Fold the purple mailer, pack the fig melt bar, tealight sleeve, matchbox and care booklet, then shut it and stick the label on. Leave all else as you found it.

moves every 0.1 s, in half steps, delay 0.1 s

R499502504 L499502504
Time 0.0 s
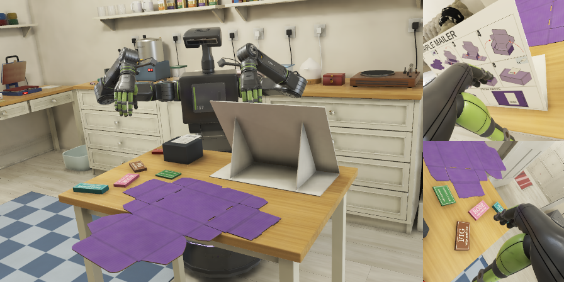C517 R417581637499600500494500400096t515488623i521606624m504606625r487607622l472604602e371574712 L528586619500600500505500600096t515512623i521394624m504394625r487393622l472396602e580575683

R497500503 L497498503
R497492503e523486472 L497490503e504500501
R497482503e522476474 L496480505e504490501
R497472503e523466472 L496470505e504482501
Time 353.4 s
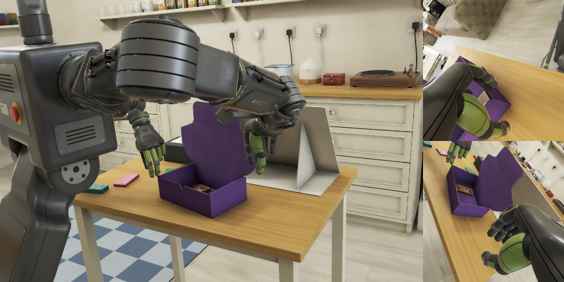C517 R518580458497598520483479596026t515526624i521567626m503567625r488568621l472570610e483512371 L441611548506600502460500592061t515491624i523415625m507416626r490460566l479461559e361577581

L408510538499534504500
L410510539499534504500m500499500
L410508539500536503500
L411508538500536503500
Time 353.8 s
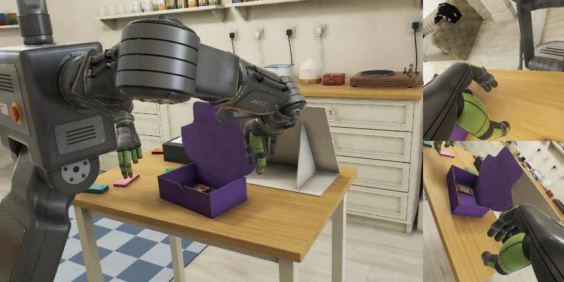C517 R518580458497598520483479596026t515526624i521567626m503567625r488568621l472570610e483512371 L421613556504600500485501599062t515491624i523415625m507415626r490460566l479461559e347569583

L409510536499534504500
L411510538499534504500
L412508536499536504500
L414508534502536504500
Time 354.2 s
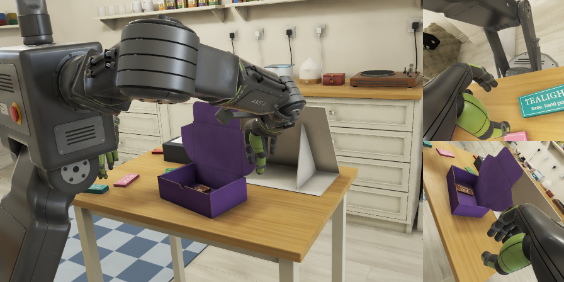C517 R518580458497598520483479596026t515526624i521567626m503567625r488568621l472570610e483512371 L401615565502600498512501599062t515492624i523415625m507415626r490460566l479461559e336559584

L422508531500530503500
L436506527500526503500
L463502516500516503500
L488500505
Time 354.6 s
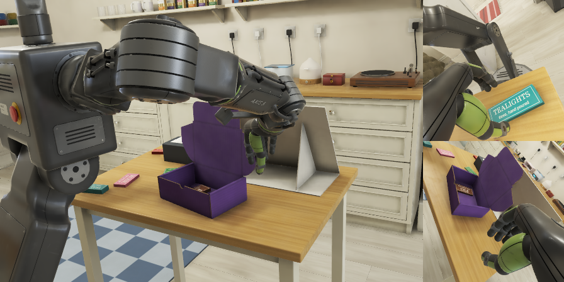C517 R518580458497598520483479596026t515526624i521567626m503567625r488568621l472570610e483512371 L386617571500600498533502594062t515492624i523415625m507415626r490460566l479461559e328550583

hold
hold
hold
hold
hold
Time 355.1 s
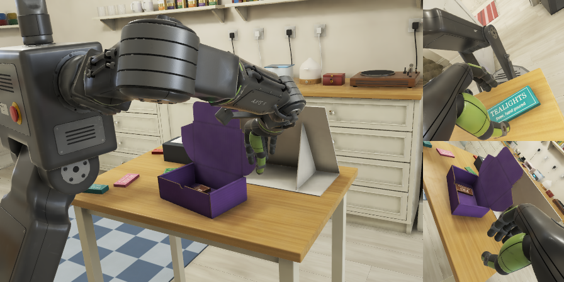C517 R518580458497598520483479596026t515526624i521567626m503567625r488568621l472570610e483512371 L385617571499600498533502594062t515492624i523415625m507415626r490460566l479461559e328550583

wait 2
L500524497
L498546496
L497550497
L496544499
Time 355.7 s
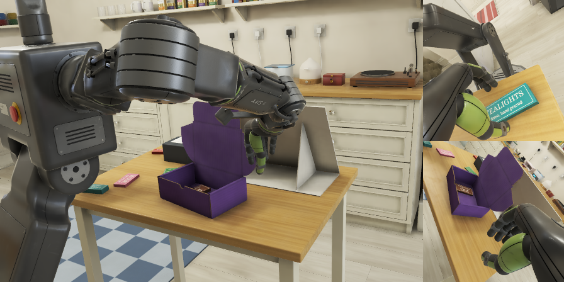C517 R518580458497598520483479596026t515526624i521567626m503567625r488568621l472570610e483512371 L385623570499600498533502594062t515492624i523415625m507415626r490460566l479461559e329552583

L498540499
L500534500
L500520500
L498506499
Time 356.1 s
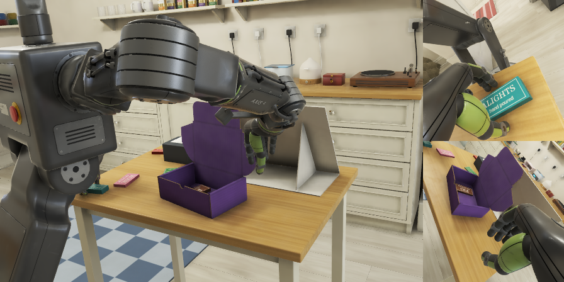C517 R518580458497598520483479596026t515526624i521567626m503567625r488568621l472570610e483512371 L385631570499600498533502594062t515492624i523415625m507415625r490460566l479461559e330557581

hold
Lt500495500i500505500m500505500
hold
Li500505500
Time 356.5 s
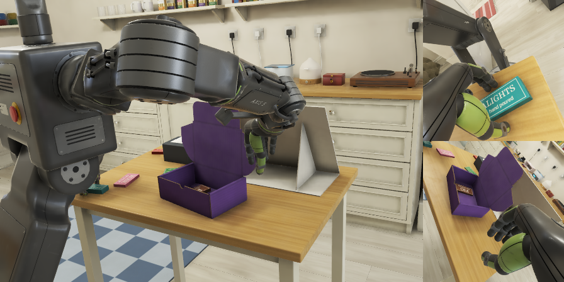C517 R518580458497598520483479596026t515526624i521567626m503567625r488568621l472570610e483512371 L385631570499600499534501594060t515492624i523417625m507416625r490460566l479461559e330557581

Lt500495500i500505500m500505500
Lt500495500i500505500m500505500
Lt500499500i500505500m500505500
Li500505500m500505500
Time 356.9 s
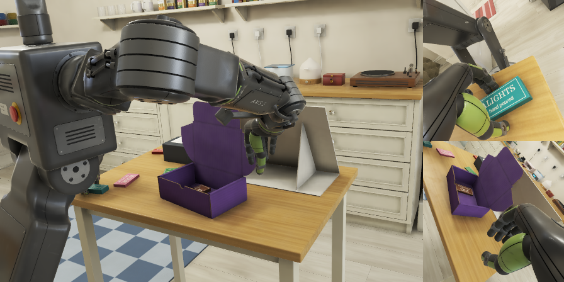C517 R518580458497598520483479596026t515526624i521567626m503567625r488568621l472570610e483512371 L385631570499600499533501594053t515490624i524422625m507422625r490460566l479461559e330557581

Li500505500m500505500
Li500505500m500505500
Li500505500m500505500
Lt500499500i500505500m500505500
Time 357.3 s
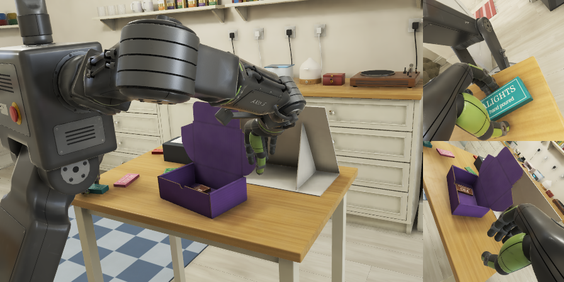C517 R518580458497598521483479596026t515526624i521567626m503567625r488568621l472570610e483512371 L385631570499600498533502594050t515491624i524425626m507428625r490460566l479461559e330557581

Li500506500m500505500
Lm500505500
Li500507499m500505500
Li500507499m500505500
